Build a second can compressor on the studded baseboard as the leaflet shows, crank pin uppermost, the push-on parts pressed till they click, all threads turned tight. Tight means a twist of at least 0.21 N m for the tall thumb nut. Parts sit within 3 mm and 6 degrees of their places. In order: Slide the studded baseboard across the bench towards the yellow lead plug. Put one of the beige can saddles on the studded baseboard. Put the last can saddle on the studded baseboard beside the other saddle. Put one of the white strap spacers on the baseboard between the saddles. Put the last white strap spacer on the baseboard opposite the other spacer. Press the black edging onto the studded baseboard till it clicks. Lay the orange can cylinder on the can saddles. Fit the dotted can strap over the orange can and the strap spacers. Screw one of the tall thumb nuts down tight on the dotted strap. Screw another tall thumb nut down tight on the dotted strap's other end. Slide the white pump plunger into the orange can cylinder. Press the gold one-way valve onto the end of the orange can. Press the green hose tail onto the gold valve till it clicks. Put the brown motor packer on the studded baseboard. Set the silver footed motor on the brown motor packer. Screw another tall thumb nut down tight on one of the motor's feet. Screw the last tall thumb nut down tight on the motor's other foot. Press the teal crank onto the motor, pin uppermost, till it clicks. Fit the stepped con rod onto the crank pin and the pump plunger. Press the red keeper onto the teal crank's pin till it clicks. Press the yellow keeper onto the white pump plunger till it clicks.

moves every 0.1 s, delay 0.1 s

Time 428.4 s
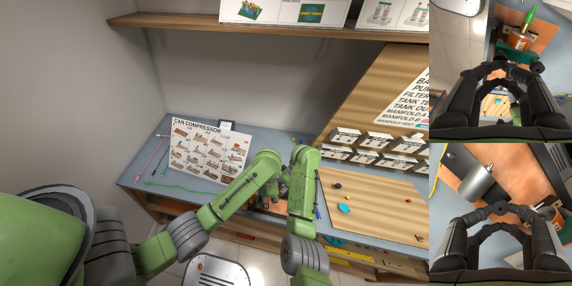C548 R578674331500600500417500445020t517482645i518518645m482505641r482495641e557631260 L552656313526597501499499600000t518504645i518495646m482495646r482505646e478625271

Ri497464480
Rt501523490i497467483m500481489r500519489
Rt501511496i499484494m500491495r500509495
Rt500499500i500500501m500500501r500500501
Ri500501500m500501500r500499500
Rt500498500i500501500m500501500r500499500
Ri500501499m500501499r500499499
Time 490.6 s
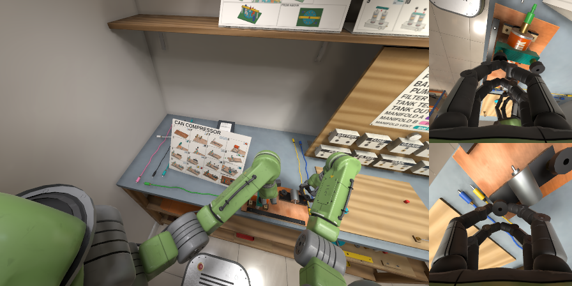C548 R610677323500600500441500581020t519482646i518518646m482505641r482495641e568632261 L552659313526597501499499600000t518504645i518495646m482495646r482505646e477627271

R502499495500532500500
R501499495500532500500
R500499496500529500500e499501498
R500499496500526500500e499501498
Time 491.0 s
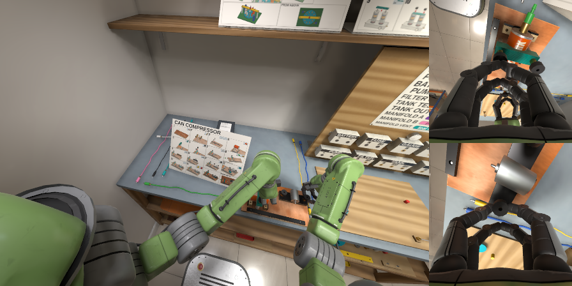C548 R611677321500600500484500599020t519482646i518518646m482505641r482495641e568634260 L552659313526597501499499600000t518504645i518495646m482495646r482505646e477627271

R500499496500524500500e499501498
R499499496500524500500
R499499496500524500500
R499499496500525500500
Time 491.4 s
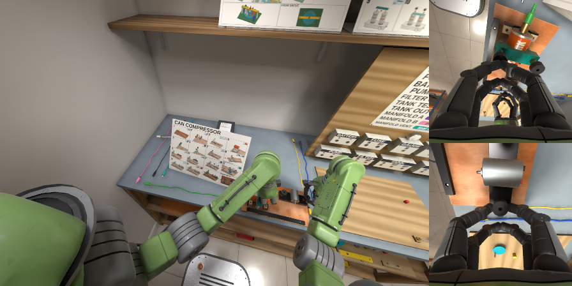C548 R611677320500600500520500598020t519482646i518518646m482505641r482495641e568635259 L552659313526597501499499600000t518504645i518495646m482495646r482505646e477627271

R498499497500524500500
R498499497500524500500
R498499497500524500500
R498499497500524500500
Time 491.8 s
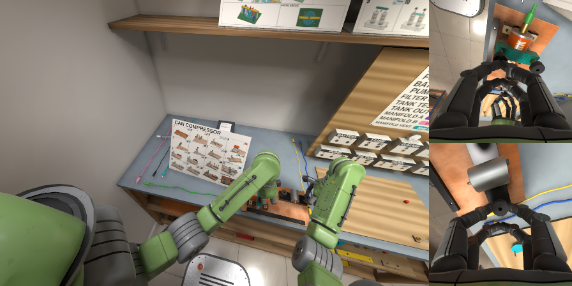C548 R610677318500600500553500585020t519482646i518518646m482505641r482495641e567637258 L552659313526597501499499600000t518504645i518495646m482495646r482505646e477627271

R497499497500525500500i501463479
R497499497500524501500
R497499498500524501500i501463479
R497499498500524500500i501463479
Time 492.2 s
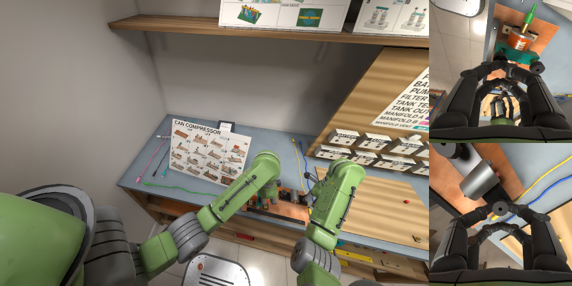C548 R609677317500600500579500561020t519482646i518518646m482505641r482495641e567639257 L552659313526597501499499600000t518504645i518495646m482495646r482505646e477627271

R496499498500524500500t499526487i502463479
R496499499500523500500i502463479
R498499499500515500500i502463479
Ri502463479
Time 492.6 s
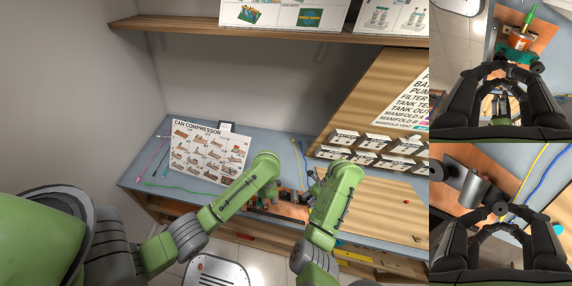C548 R608677316500600500595500531020t518482646i518518646m482505641r482495641e566640257 L552659313526597501499499600000t518504645i518495646m482495646r482505646e477627271

Ri502463479
Ri502463479
Rt500520491i501471486m500482490r500518490
R500499500500498500500t500507497i501489496m500494497r500506497
R500499500500496500500t500499500i500501500m500501500r500499500
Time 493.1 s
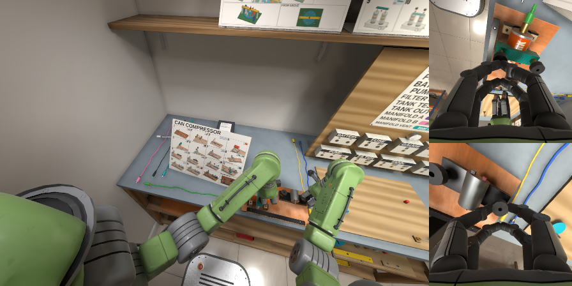C548 R608677316500600500595500530020t518482646i518518646m482505642r482495641e566640257 L552659313526597501499499600000t518504645i518495646m482495646r482505646e477627271

R501499500500492500500t500499500i500501500r500499500
R501500500500486500500t500499500i500502500m500501500r500499500
R503500501500477500500t500499500i500502500m500501500r500498500
R504500503500468500500t500497500i500503500m500503500r500497500
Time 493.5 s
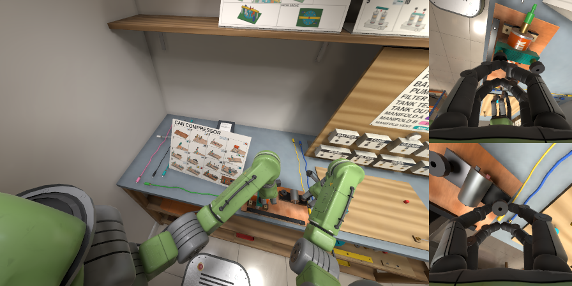C548 R608677317500600500589500545025t518479646i518521646m482507642r482492642e566640257 L552659313526597501499499600000t518504645i518495646m482495646r482505646e477627271

R504500504500459500500
R504499505500452500500m500507502r500493502
R503500506500449500500i500501500m500511503r500490503
R503500507500448500500m500511503r500489503
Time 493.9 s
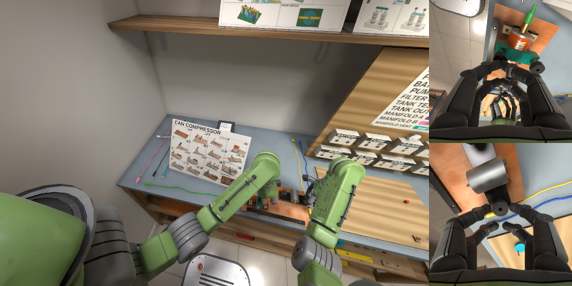C548 R610677318500600500546500589031t518477646i518523646m482512643r482487643e567638258 L552659313526597501499499600000t518504645i518495646m482495646r482505646e477627271

R501499508500448500500t501500500m500509502r500492502
R499499508500448500500m500505502r500495502
R497500508500448500500m500503501r500497501
R497500507500450500500r500498501
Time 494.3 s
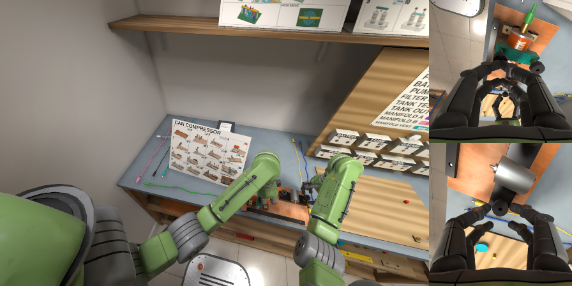C548 R610677322500600500472500596031t519476646i518523646m482523646r482478646e568634260 L552659313526597501499499600000t518504645i518495646m482495646r482505646e477627271

R497499505500460500500e499491501 Le497506498
R497499503500472500500m500501500
R498500501501485500500
hold
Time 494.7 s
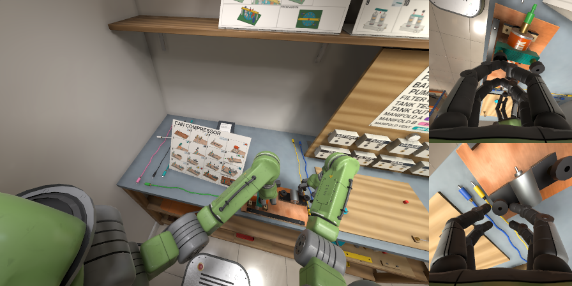C548 R609678324500600500427500569031t519476646i518523646m482524646r482477647e568632261 L552660313526597501499499600000t518504645i518495646m482495646r482505646e477628271

R500500500500500500500
hold
hold
Rt500502500i500497500m500498500r500503500
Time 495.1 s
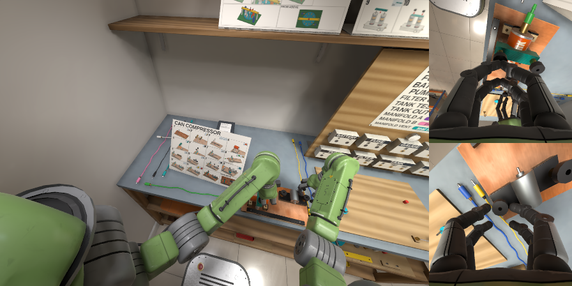C548 R609678324500600500426500568031t519476646i518523646m482524646r482476647e568632261 L552660313526597501499499600000t518504645i518495646m482495646r482505646e477628271

Rt500507500i500492500m500492500r500509500
Rt500503501i500498500m500497500r500502500
Rt500507498i500488496m500488496r500512496
Rt500517492i500474488m500477489r500524488
Rt500526487i500463479m500467481r500534480
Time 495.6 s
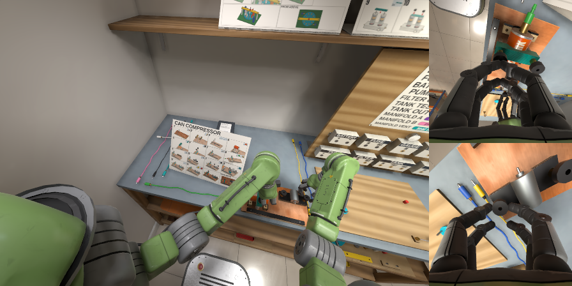C548 R609678324500600500427500568025t519480647i518520647m482518646r482483646e568632261 L552660313526597501499499600000t518504645i518495646m482495646r482505646e477628271

Rt500524488i500464481m500476487r500524486
Rt499526488i500463480m500478489r500521488
hold
Rm500479488
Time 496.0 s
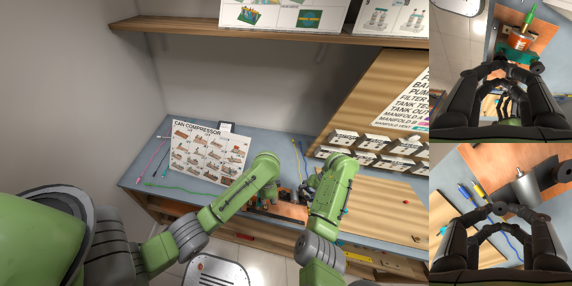C548 R609678324500600500427500568021t519482645i518518646m482506641r482495640e568632261 L552660313526597501499499600000t518504645i518495646m482495646r482505646e477628271

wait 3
R499498500
hold
hold
R500498499500505500500
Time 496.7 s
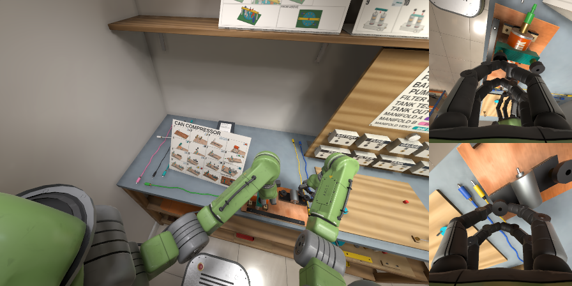C548 R609678324500600500427500568020t518482646i518518646m482505641r482495641e568632261 L552660313526597501499499600000t518504645i518495646m482495646r482505646e477628271

R501498498500512500500
R502498497500519500500
R502498497500524500500
R502498497500526500500
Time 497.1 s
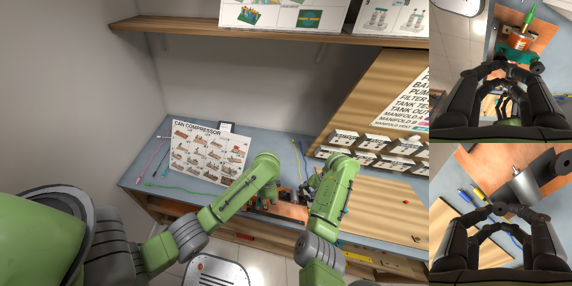C548 R610678323500600500438500579020t517482646i518518646m482505641r482495641e568633261 L552660313526597501499499600000t518504645i518495646m482495646r482505646e477628271

R501498496500527500500
R501498496500527500500
R501498496500527500500
R500498496500528501500
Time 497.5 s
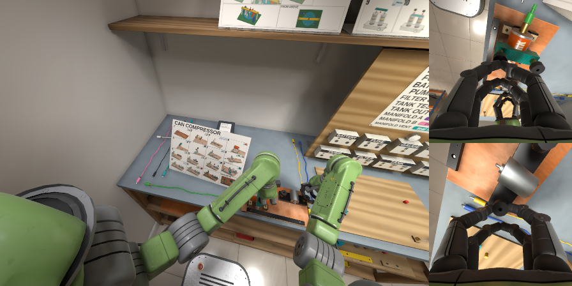C548 R610678322501600500473500596020t517482646i518518646m482505641r482495641e568635260 L552660313526597501499499600000t518504645i518495646m482495646r482505646e477628271

R500498496500528501500t502525487i499463480m500479487r500522487
R500498496500528500500i498463480
R499498496500527500500i498464480
R498498496500527500500i498464480
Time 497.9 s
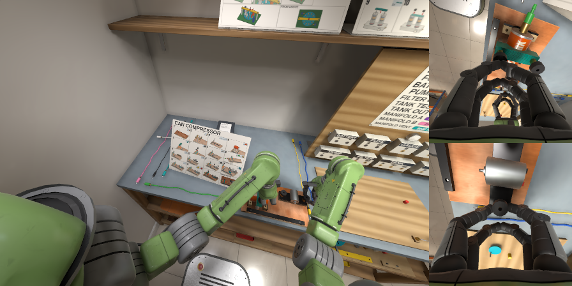C548 R611678320500600500512500599019t517482646i518517646m482505641r482495641e568636259 L552660313526597501499499600000t518504645i518495646m482495646r482505646e477628271

R498498496500527500500i498464480
R498498497500521500500i498464480
R498499498500514501500i498464480
R499499499500510501500i498464480
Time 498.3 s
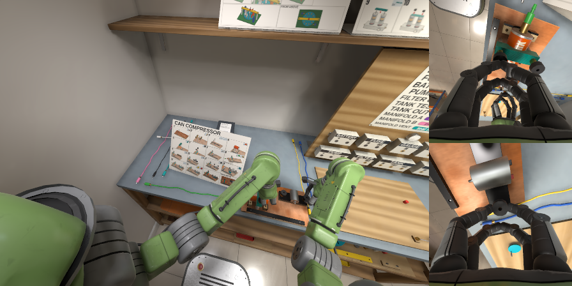C548 R610678318501600500546500589019t517482646i518518646m482505641r482495641e567638258 L552660313526597501499499600000t518504645i518495646m482495646r482505646e477628271

R499499499500510500500i498464480
R499498498500510500500i497464480
R500500500500498500500i497464480
R500500501i497464480
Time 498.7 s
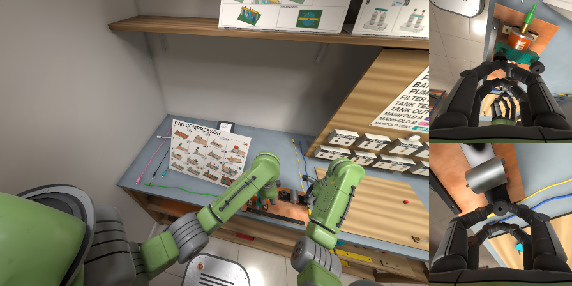C548 R610678318500600500557500582020t517482646i518518646m482505641r482495641e567638258 L552660313526597501499499600000t518504645i518495646m482495646r482505646e477628271

Ri497464480
Ri497464480
Ri497464480
R499500500500502500500i497464480
R499500499500507500500i497464480
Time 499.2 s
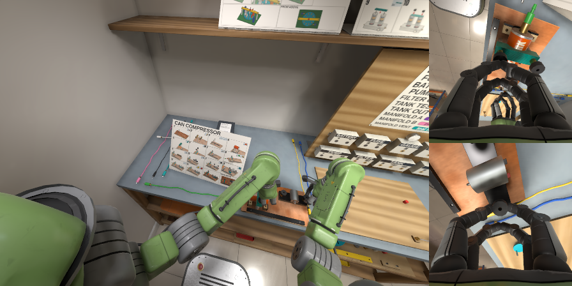C548 R610678318500600500552500585019t518482646i518517646m482505641r482495641e567638258 L552660313526597501499499600000t518504645i518495646m482495646r482505646e477628271

R498499498500513500500i496464480
R498500498500515501500i496464480
R498500498500514500500i496464480
R499499499500511500500i496464480
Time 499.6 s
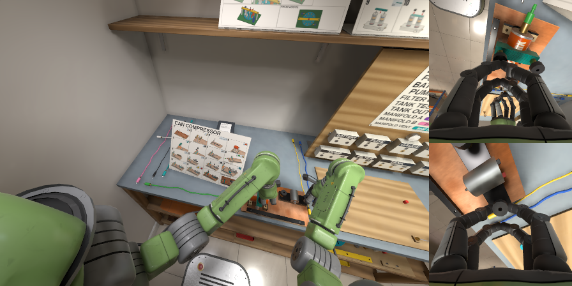C548 R609678318500600500565500576020t517482646i518518646m482505641r482495641e567639258 L552660313526597501499499600000t518504645i518495646m482495646r482505646e477628271

R499500499500508500500i496464480
R499500499500507500500i496464480
R499499499500506500500i496464480
R499499499500506500500i496464480
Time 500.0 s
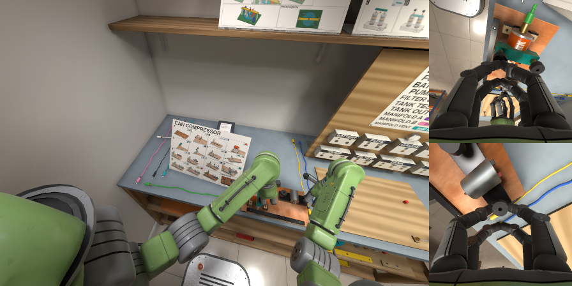C548 R609678317500600500572500569020t517482646i518518646m482505641r482495641e567639258 L552660313526597501499499600000t518504645i518495646m482495646r482505646e477628271

R499500499500506500500i495464480
R499500499500507500500i495464480
R499499499500507500500i495464480
R499499499500506500500i495464480
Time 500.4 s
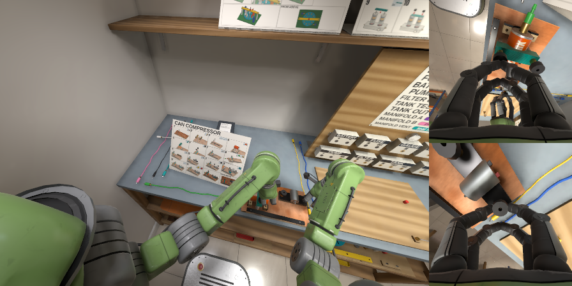C548 R609678317500600500577500564020t517482646i518518646m482505641r482495641e567640258 L552660313526597501499499600000t518504645i518495646m482495646r482505646e477628271

R499500499500506500500i495464480
R499500499500507500500i495464480
R499499499500506500500i494464480
Ri494464480
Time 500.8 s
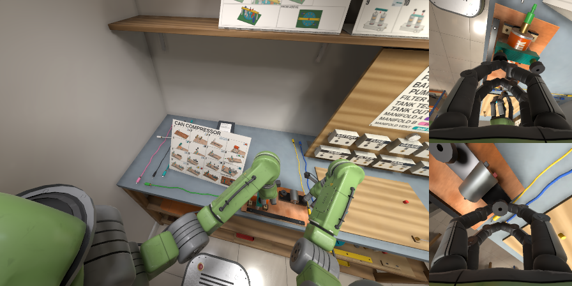C548 R609678317500600500581500558020t517482646i518518646m482505641r482495641e566640257 L552660313526597501499499600000t518504645i518495646m482495646r482505646e477628271

Ri494464480
Ri494464480
Ri494464480
Rt502517493i497475489m500486492r500515492 L498506499
Rt500504499i499494499m500496499r500504499 L498492499499499500500
Rt500499500i500501500m500501500r500499500 L499480502500494500500
R499500499500502500500t500499500m500501500r500499500 L504477511501482501500i500527484m500524486r500476486
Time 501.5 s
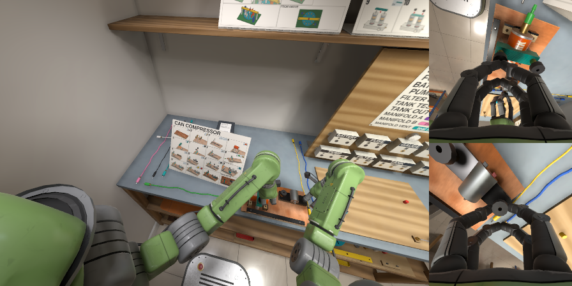C548 R608678317500600500582500558021t516481646i518518646m482506642r482495642e566640257 L551659313525597500499500600000t518505646i518495647m482495646r482505646e477627271

Rt501499499i500502499m500501499r500499499 L508485518502471503500t500482490
Rt501499500i500502500m500502500r500498500 L510493522503465503500
Rt501494500i500507500m500511502r500489502 L510498521504464501500
Rt501492500m500514503r500485503 L508501519505465500500
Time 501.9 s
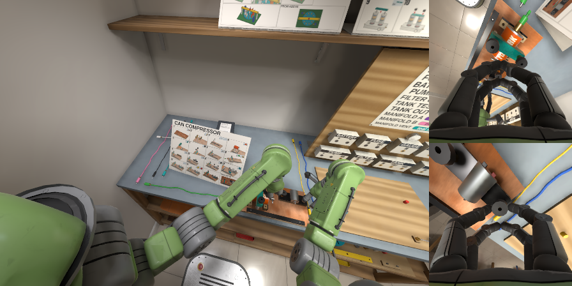C548 R609678316500600500582500557026t517478646i518521646m482508642r482492642e566640257 L554653320520597511463497593000t518505646i518495647m482495646r482505646e483622273

R498495499t501493500m500514503r500486503 L508502518506465499500
R498485499t501499501m500510503r500490503 L508502518508464498500t500487493i500521488m500519490r500481490
R499473499m500506502r500494502 L508503518508464496500t500494497i500511495m500509496r500491496
R499463500t500502500 L508503518509466495500t500498499i500504498m500502499r500498499
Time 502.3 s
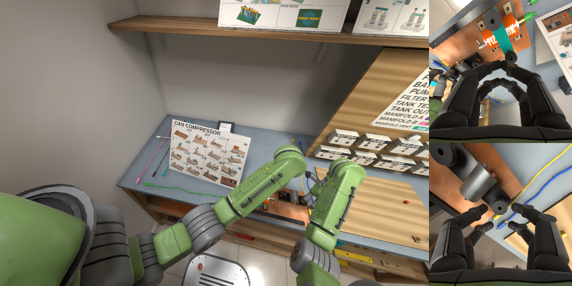C548 R608676316500600500583500556040t518471646i518527646m482523645r482477645e566639257 L558654329510596527422491562000t518505646i518495647m482495646r482505646e489619274

R499459500 L508504519510466494500t500498499
R498464499m500501500r500499500 L509505520510467493500t500498498
R499473499r500499500 L509506519510469492500m500503498r500497498
R499486499 L507508518510475492500i500504498
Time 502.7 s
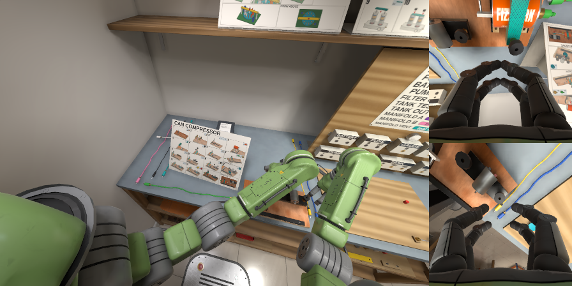C548 R608661316500600500583500556038t518473646i518527646m482526646r482474646e566626258 L562655337500591541402493516000t518507647i518494647m482494646r482506646e496617276

R499495499 L505508514508482494500
L503505507504490497500
hold
L498499499501500499500
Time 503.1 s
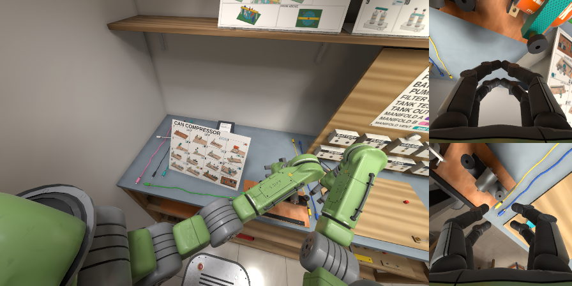C548 R608657316500600500583500556038t518473646i518527646m482526646r482474646e566622257 L564658344494587549401500488000t518507646i518495647m482493646r482507646e500615277

Lt500498499
hold
L499500499
hold
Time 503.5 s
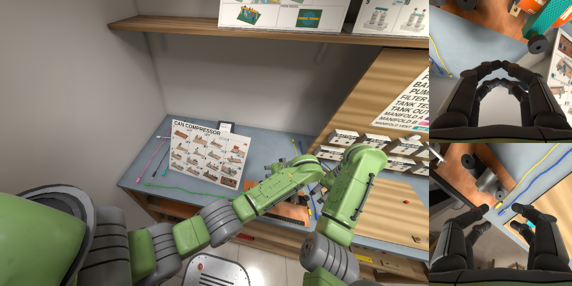C548 R608657316500600500583500556038t518473646i518527646m482526646r482474646e566622258 L564658344495586550401501488000t518508646i518495646m482493646r482507646e500616277

L499500499
hold
L498500499
hold
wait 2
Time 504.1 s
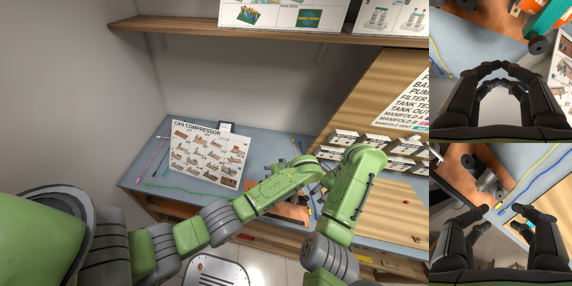C548 R608657316500600500583500556038t518473646i518527646m482526646r482474646e566622258 L564659344494586550401501488000t518508646i518495646m482493646r482507646e500616277

B500498500
B499492500
B498483500
B496475500
B495468500
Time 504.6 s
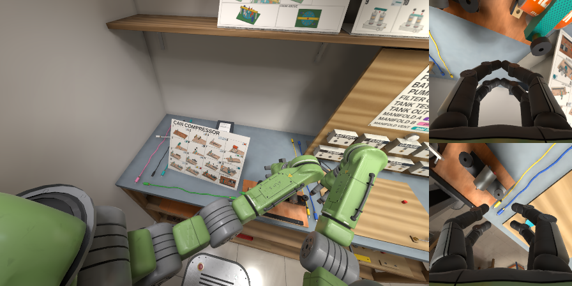C548 R609657316500600500583500556038t518473646i518527646m482526646r482474646e568622257 L565658343495587550401501488000t518508646i518495646m482493646r482507646e502616276

B495462500
B494456500
R500500500 B493451500
B493447500
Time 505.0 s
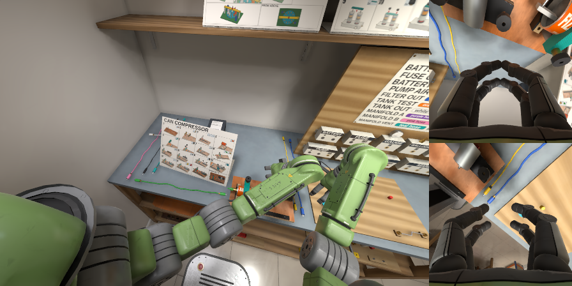C548 R609657316500600500583500556038t518473646i518527646m482526646r482474646e567623257 L565658344495586550401501488000t518508646i518495646m482493646r482507646e500616277

B493444500
B492442500
B492440500
B492441500
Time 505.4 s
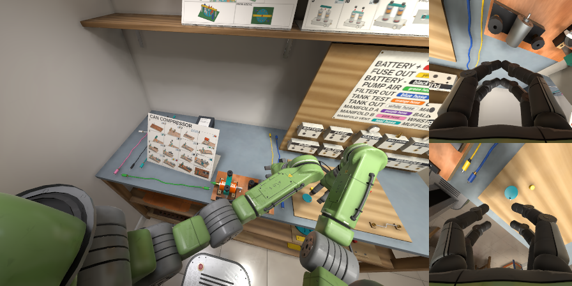C548 R609657316500600500583500556038t518473646i518527646m482526646r482474646e567623257 L565659344495586550401501488000t518508646i518495646m482493646r482507646e500616277

B492442500
B492445500
B493447500
B494452500
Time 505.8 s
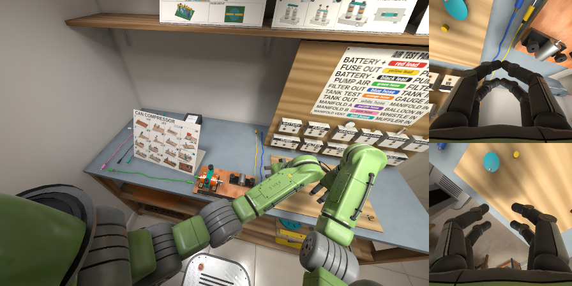C548 R608657317500600500583500556038t518473646i518527646m482526646r482474646e566623258 L564659344494586550401501488000t518508646i518495646m482493646r482507646e499616277

B494457500
B495464500
B496470500
B497477500
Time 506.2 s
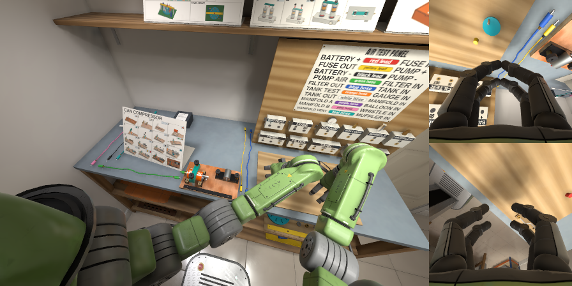C548 R607657317500600500583500556038t518473646i518527646m482526646r482474646e565623258 L564659344494586550401501488000t518508646i518495646m482493646r482507646e498616278

Li500503498 B498485500
hold
hold
hold
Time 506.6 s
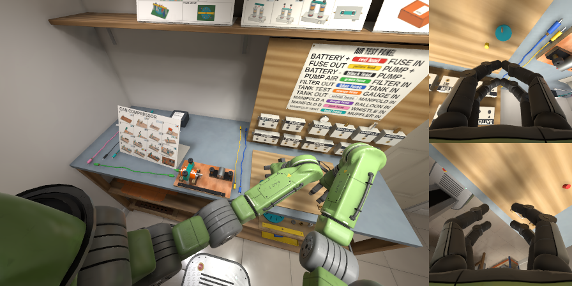C548 R607657317500600500583500556038t518473646i518527646m482526646r482474646e565623258 L563659344494586550401501488000t518508646i518494646m482493646r482507646e498616278

hold
hold
hold
L500516497t500499499i500502499m500502499r500498499
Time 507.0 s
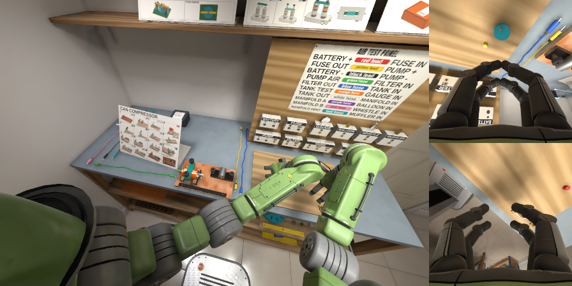C548 R608657316500600500583500556038t518473646i518527646m482526646r482474646e567623257 L565659344495586550401501488000t518507646i518494646m482493646r482507646e501616277

L498533497t500510501i500490501m500491501r500509501
L496539500500500501500t500524501i500475502m500476502r500524502
L496532504t500528501i500469501m500471501r500529501
L497520503i500477500
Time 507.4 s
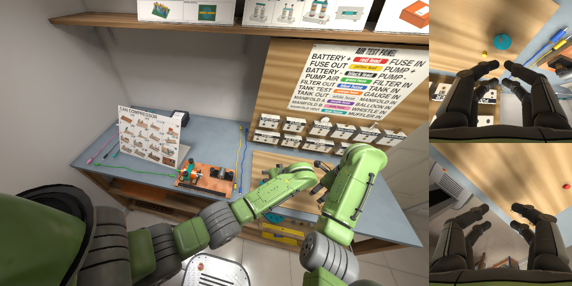C548 R608657317500600500583500556038t518473646i518527646m482526646r482474646e566623258 L564669344493586550401500488017t518518647i518485647m482485647r482515647e499619277

Lt500508499i500489499m500489499r500511499
R499499499
Lm500499500r500501500
L499499499
